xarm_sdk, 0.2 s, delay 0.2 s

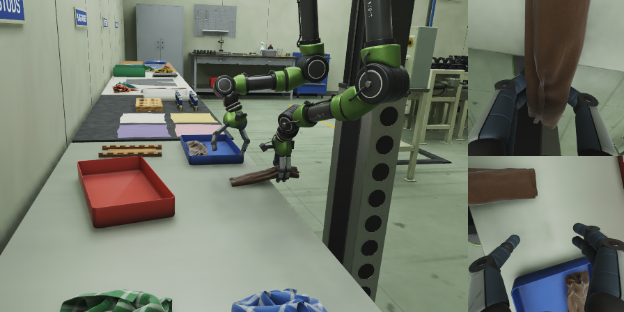R 332 -154 908, 26 32 -91, 97 -9 24, 84, tips 0 -51 146, 12 50 147, -12 50 147. L 166 -42 838, 0 0 -100, 6 -100 0, 6, tips 0 12 146, 12 -11 147, -12 -10 147. Base. Camera 637 1257 1316, -22 -93 -29, -98 21 4
right.set_servo_cartesian([332.0, -154.3, 907.5, 165.1, -19.5, 89.6])
right.set_gripper_position(568)
right.move_thumb(0.0, -51.4, 145.8)
right.move_index(11.5, 50.2, 146.9)
right.move_middle(-11.5, 49.9, 146.7)
left.set_servo_cartesian([166.0, -42.4, 837.6, 179.9, 0.2, 3.3])
left.set_gripper_position(38)
left.move_thumb(0.0, 12.1, 145.8)
left.move_index(11.5, -11.0, 147.2)
left.move_middle(-11.5, -10.2, 146.5)
base.move(0.0, 0.0, 0.0)

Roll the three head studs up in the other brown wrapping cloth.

right.set_servo_cartesian([332.0, -154.2, 907.5, 165.0, -19.5, 89.7])
right.set_gripper_position(571)
right.move_thumb(0.0, -51.3, 145.8)
right.move_index(11.5, 50.3, 146.8)
right.move_middle(-11.5, 50.2, 146.7)
left.set_servo_cartesian([167.2, -11.8, 842.9, 179.6, -1.3, -6.5])
left.set_gripper_position(16)
left.move_thumb(0.0, 10.1, 144.8)
left.move_index(11.5, -8.6, 146.1)
left.move_middle(-11.5, -10.2, 146.4)
base.move(0.1, 0.0, 0.0)
